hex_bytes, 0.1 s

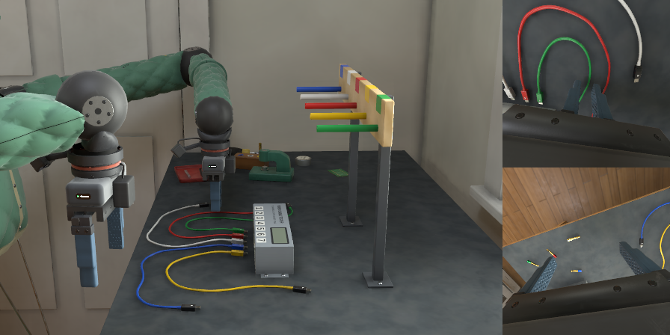R -202 354 787, 0 100 0, 8 0 100, 110. L -84 490 1386, 0 100 -1, 5 1 100, 20. Camera 528, 0 28 96, 100 1 0

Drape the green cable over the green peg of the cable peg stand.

7FF7FD8028008007FF0008007FD8008008007FFD20
